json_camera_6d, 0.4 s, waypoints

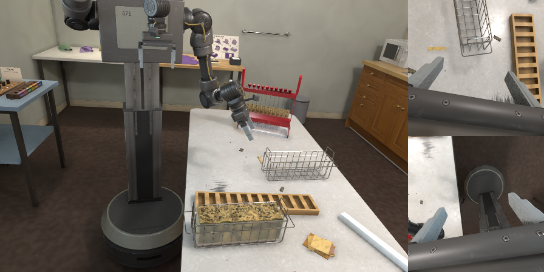R -184 -280 1110, -7 89 45, -97 4 -24, 110. L 213 -18 1268, 47 83 29, -20 43 -88, 110. Base. Camera 750, 7 -89 -44
{"right": {"position": [-0.184, -0.280, 1.110], "rotation": [0.236, 0.448, -0.862, -0.969, 0.044, -0.242], "gripper": 0.110}, "left": {"position": [0.213, -0.018, 1.268], "rotation": [0.859, -0.358, -0.367, -0.200, 0.426, -0.882], "gripper": 0.110}, "base": [0.000, 0.000, 0.000]}

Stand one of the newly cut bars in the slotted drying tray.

{"right": {"position": [-0.185, -0.280, 1.111], "rotation": [0.236, 0.448, -0.862, -0.969, 0.044, -0.242], "gripper": 0.110}, "left": {"position": [0.212, -0.019, 1.268], "rotation": [0.855, -0.366, -0.367, -0.200, 0.421, -0.885], "gripper": 0.110}, "base": [-0.109, -0.006, 0.114]}
